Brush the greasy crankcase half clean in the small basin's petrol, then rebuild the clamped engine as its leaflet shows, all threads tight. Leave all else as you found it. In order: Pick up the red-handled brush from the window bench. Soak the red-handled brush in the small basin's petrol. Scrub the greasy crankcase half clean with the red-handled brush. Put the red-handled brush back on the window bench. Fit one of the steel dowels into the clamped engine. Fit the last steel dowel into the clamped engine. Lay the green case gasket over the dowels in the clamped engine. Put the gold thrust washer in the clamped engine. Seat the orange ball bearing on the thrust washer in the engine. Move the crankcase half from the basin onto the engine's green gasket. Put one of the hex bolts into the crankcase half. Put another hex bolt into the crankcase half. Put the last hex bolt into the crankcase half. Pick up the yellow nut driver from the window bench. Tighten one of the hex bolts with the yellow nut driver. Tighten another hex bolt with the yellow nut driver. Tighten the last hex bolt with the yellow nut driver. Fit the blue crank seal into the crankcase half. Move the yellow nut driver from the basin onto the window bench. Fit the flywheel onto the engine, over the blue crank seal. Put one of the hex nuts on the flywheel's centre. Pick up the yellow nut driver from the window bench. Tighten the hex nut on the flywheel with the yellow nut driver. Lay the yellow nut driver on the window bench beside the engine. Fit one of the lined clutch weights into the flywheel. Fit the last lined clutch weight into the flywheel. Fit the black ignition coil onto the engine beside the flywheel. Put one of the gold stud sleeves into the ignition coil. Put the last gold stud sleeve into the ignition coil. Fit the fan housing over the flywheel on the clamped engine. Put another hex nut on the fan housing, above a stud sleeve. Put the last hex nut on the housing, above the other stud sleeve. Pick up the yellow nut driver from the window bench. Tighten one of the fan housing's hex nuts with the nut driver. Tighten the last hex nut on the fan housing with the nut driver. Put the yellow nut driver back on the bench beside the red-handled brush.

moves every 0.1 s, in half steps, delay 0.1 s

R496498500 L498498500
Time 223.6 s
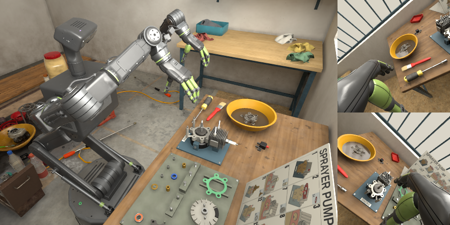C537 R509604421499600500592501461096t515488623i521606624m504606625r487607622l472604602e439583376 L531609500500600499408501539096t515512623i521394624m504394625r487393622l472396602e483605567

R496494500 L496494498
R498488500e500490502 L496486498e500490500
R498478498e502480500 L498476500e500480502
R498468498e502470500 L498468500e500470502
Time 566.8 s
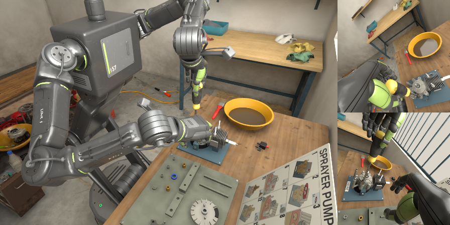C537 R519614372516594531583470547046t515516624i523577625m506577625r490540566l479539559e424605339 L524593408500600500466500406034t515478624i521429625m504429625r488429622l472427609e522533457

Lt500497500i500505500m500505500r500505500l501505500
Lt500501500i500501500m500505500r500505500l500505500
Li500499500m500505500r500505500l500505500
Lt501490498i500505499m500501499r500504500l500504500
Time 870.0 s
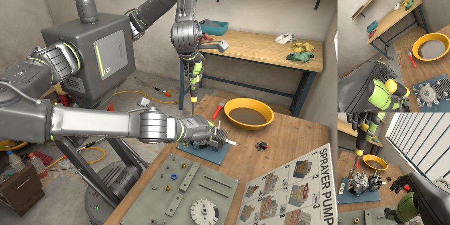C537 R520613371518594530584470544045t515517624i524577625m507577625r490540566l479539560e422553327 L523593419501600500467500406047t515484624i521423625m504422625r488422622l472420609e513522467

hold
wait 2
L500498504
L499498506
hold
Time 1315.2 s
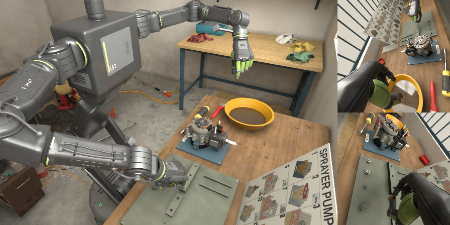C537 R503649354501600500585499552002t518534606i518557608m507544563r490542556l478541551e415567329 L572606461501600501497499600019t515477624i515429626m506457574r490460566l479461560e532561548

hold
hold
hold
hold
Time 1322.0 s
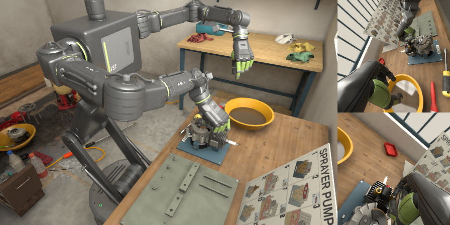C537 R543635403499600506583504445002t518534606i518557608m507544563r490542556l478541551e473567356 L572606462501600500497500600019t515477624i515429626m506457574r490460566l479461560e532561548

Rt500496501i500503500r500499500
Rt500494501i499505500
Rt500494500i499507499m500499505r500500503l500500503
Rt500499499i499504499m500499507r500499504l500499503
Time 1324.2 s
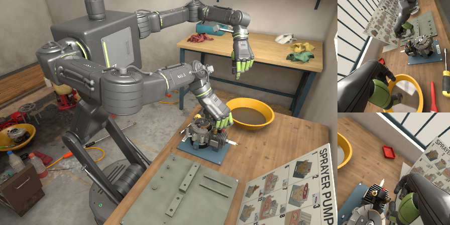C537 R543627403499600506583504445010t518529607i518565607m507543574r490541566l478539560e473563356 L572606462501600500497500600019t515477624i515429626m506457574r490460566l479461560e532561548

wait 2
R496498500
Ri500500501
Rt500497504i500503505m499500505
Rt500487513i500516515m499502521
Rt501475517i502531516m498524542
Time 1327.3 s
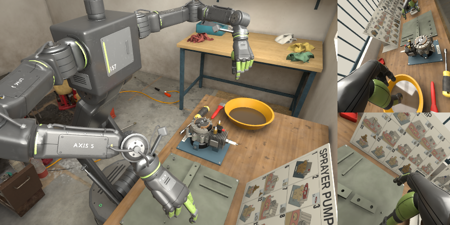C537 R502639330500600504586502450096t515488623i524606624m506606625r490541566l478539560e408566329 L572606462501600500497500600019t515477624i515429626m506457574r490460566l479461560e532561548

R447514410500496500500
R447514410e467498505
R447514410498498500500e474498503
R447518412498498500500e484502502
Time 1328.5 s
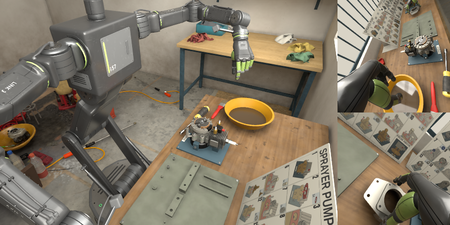C537 R480653290501600503588500453096t515488623i524606624m506606625r490541566l478539560e397569330 L572606461501600501497499600019t515477624i515429626m506457574r490460566l479461560e532561548

R500500502
R498512498500502500500
R497522494
R496516496
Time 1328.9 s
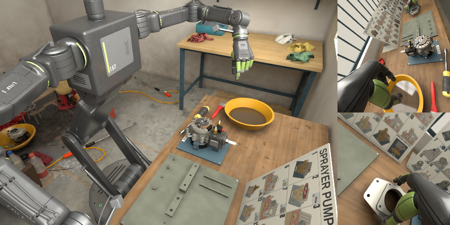C537 R480654290501600503588500452096t515488623i524606624m506606625r490541566l478539560e398570330 L572606461501600501497499600019t515477624i515429626m506457574r490460566l479461560e532561548

R498504500
hold
Rt499503501
Rm500495500
hold
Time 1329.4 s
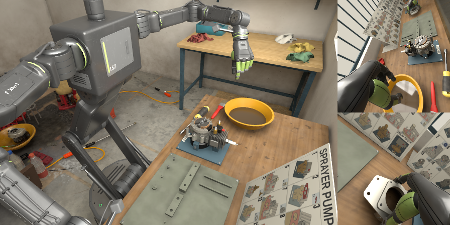C537 R480656289501600503588500452096t515487623i524606624m506606625r490541566l478539560e399570330 L572606461501600501497499600019t515477624i515429626m506457574r490460566l479461560e532561548

Rt500501500m500495500
Rm500495500
Rm500495500
Rt500507502m501500500
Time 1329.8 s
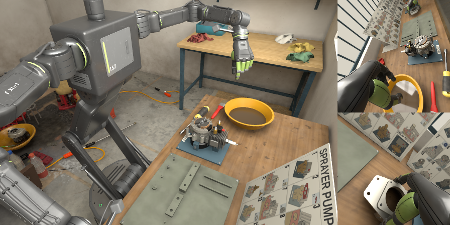C537 R480656289501600503588500452096t516487623i524606624m506599625r490541566l478539560e399570330 L572606461501600501497499600019t515477624i515429626m506457574r490460566l479461560e532561548

Rt499518504i500494502m500496500r500500499l501500499
Rt500529504i499489503m500490500r500500497l501500497
Rt500535503i499484504m499483500
Ri499484504r500500497l501500497
Rm500482500r500500497
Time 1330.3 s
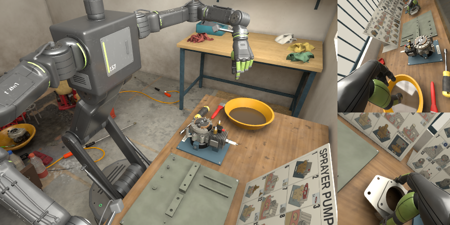C537 R479656289501600503588500452095t516492624i524604625m506600625r490540564l479539557e399570330 L572606462501600501497500600019t515477624i515429626m506457574r490460566l479461560e532561548

Rl500500498
Rr500500497l500500498
hold
Rm500483500r500501497l500501498
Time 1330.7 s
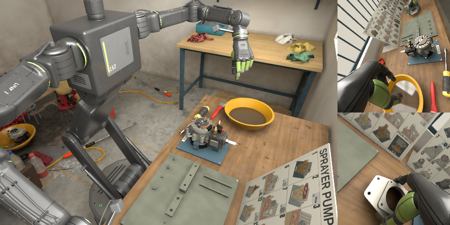C537 R480656289501600503588500452095t515492624i524604625m506600625r490540560l479539554e399570330 L572606462501600501497499600019t515477624i515429626m506457574r490460566l479461560e532561548

hold
hold
R500492502t500532503r500501498l500501499
R500482500
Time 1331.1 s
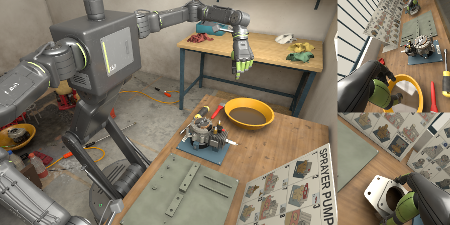C537 R480656289501600503588500452095t515492624i524604625m506600625r490541558l479540552e399570330 L572606461501600501497499600019t515477624i515429626m506457574r490460566l479461560e532561548

R500472500500502500500
R500468502i498486503m501481499r499501499l500501499
R500476504
hold
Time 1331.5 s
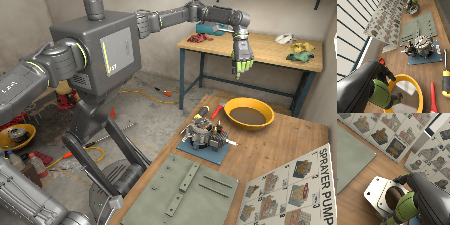C537 R480651289501600503587501451094t515493624i525603625m505601626r490542556l478542551e397569330 L572606461501600501497499600019t515477624i515429626m506457574r490460566l479461560e532561548

hold
R500496500
hold
R498492502
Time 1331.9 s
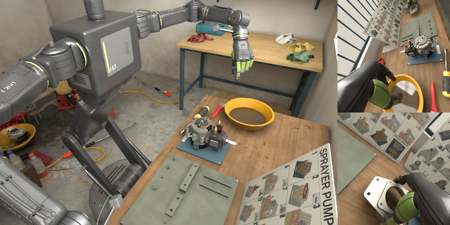C537 R480651289501600503587501451093t515493624i525602625m505601626r490543556l478542551e397569330 L572606461501600501497499600019t515477624i515429626m506457574r490460566l479461560e532561548

R498480502
R500466502
R500462504t501530502i497488503m502481499
R500466504
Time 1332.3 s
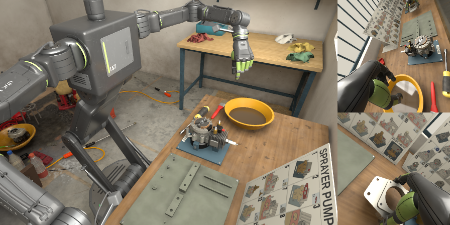C537 R479647289501600503587501451093t515493624i524602625m505601626r490543556l478542551e395568331 L572606461501600501497499600019t515477624i515429626m506457574r490460566l479461560e532561548

R500480502
R500492502
hold
hold
hold
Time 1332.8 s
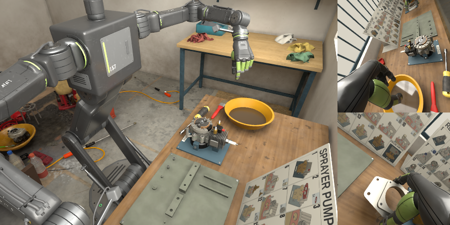C537 R480644289501600503587501451094t515493624i524604625m506601626r490543556l478542551e394568331 L572606461501600501497499600019t515477624i515429626m506457574r490460566l479461560e532561548

hold
R500494504
Ri497485503
hold
R500496504
hold
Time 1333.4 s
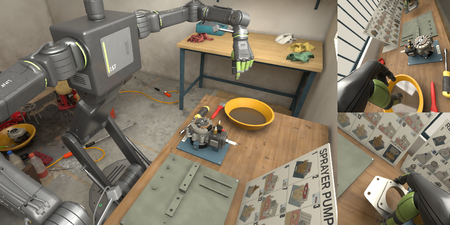C537 R480643289501600503587501451093t515494624i524602625m506601626r490543556l478542551e394568331 L572606461501600501497499600019t515477624i515429626m506457574r490460566l479461560e532561548

B499501500
B494507499
B484519498
B475530497
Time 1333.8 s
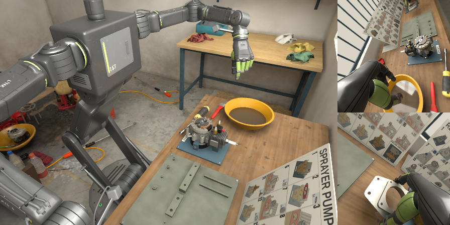C537 R479644290501600503587501451093t515494624i523602625m506601626r490543556l478542551e393568333 L572606462501600501497499600019t515477624i515429626m506457574r490460566l479461560e532561549

B471535497
B473533497
B479525497
B490512498
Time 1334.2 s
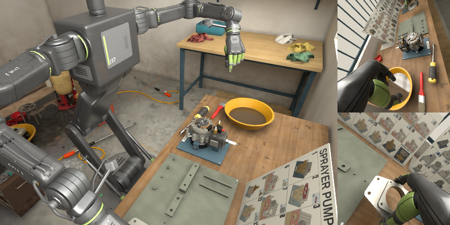C537 R474642310501600502587500450093t516494624i523602625m506601626r490543556l478542551e388567351 L568606481501600500497500600019t515477624i515429626m506457574r490460566l479461560e528562567

hold
hold
Rt500529502i497488503m502480500
hold
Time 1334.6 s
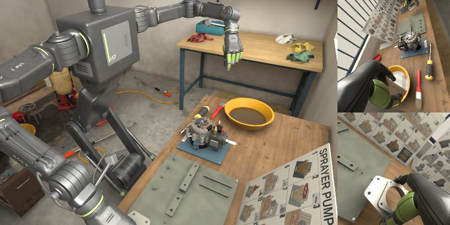C537 R473644311501600503587501450093t516494624i523602625m506601626r490543556l478542551e388568355 L568606482501600501498499600019t515477624i515429626m506457574r490460566l479461560e529561569

hold
hold
hold
hold
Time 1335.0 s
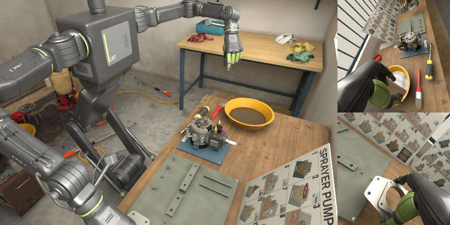C537 R473643312501600503587500450094t515493624i523604625m506600626r490543556l478542551e387567355 L567606483501600500498500600019t515477624i515429626m506457574r490460566l479461560e528561570

hold
R513492526500512500500
R527482555500524500500
R539476572498530500500
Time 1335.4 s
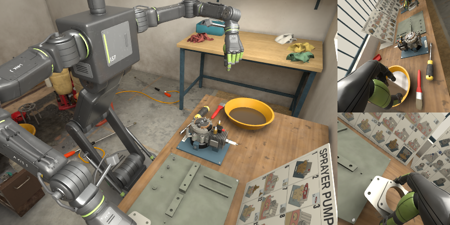C537 R474643314501600503585501447094t515493624i523604625m506600626r490543556l478542551e388567355 L567606482501600501498499600019t515477624i515429626m506457574r490460566l479461560e529561570

R546476579498534500500
R550476582498536498500t499528502i498486503
R548476581498538498500
R548476581500538498500e564494488
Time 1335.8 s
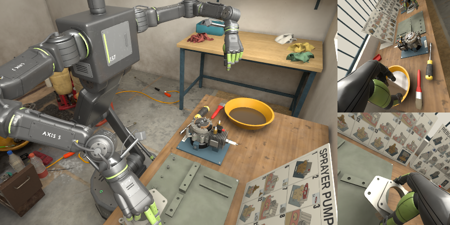C537 R484639331502600503570501428094t515493624i523603625m506600626r490543556l478542551e392567353 L567606483501600501498499600019t515477624i515429626m506457574r490460566l479461560e529561570

R548476581500536498500e577490492
R546478583500536498500e585494495
R546478583500536498500e596494502
R546478583500536498500e606496509
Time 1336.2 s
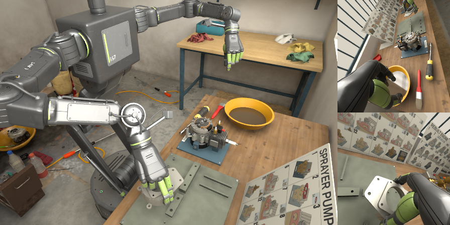C537 R494635349504600503547501412093t514493624i523602625m506600626r490543556l478542551e408566352 L568606482501600501498499600019t515477624i515429626m506457574r490460566l479461560e529561570

R548476581498534498500e611496517
R546478581498534500500e612500526
R546478583500536498500t501529503m501481499e607502533
R546480583500536498500e604500541
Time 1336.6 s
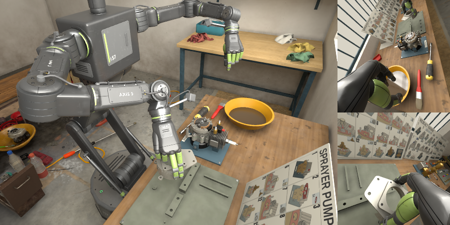C537 R505631367506600501521500402093t514493624i523602625m506600626r490543556l478542551e431565355 L568606483501600501498499600019t515477624i515429626m506457574r490460566l479461560e529561570

R546478581500536498500e603502551
R546476583500534498500e600490561 Le502500496
R546480583500534498500e599470572
R546478581500534498500e592454582
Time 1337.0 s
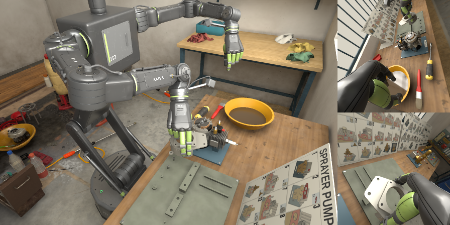C537 R516627386507600500494501400093t515493624i523602625m506600626r490543556l478542551e453564366 L568606483501600501498499600019t515477624i515429626m506457574r490460566l479461560e528561570

R544476579498536498500e583448591
R544476579498536498500e575464596
R544476579500534498500
R537480568500528498500
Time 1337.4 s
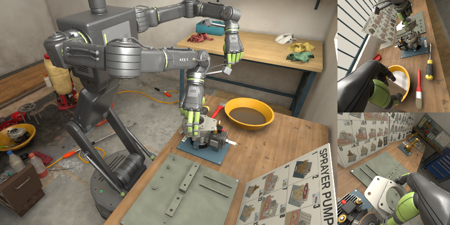C537 R526623404507600498467500406093t515493624i523602625m506600626r490543556l478542551e472555386 L568606483501600500498500600019t515477624i515429626m506457574r490460566l479461560e528561570

R527486553500522498500
R513492527500512498500t502529502
R501496506
hold
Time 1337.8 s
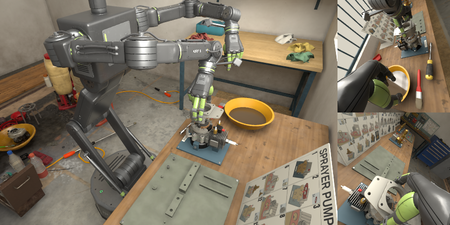C537 R533620416507600496451500413093t515493624i523602625m506600626r490543556l478542551e480557399 L568606483501600500498500600019t515477624i515429626m506457574r490460566l479461560e529561570

hold
R498496500
hold
R498502502502500502500
